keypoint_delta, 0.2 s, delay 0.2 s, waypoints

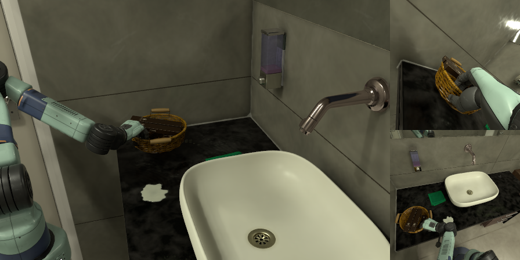R -240 646 1173, 20 86 47, 34 -51 79, 0, tips 18 40 123, 23 58 125, 6 50 125, -12 50 122, -27 52 109. Camera 729, -2 46 89, 100 5 0

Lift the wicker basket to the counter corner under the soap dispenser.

R570489515498501496501497503t497529486i498483493m498491495r500501500l501498499
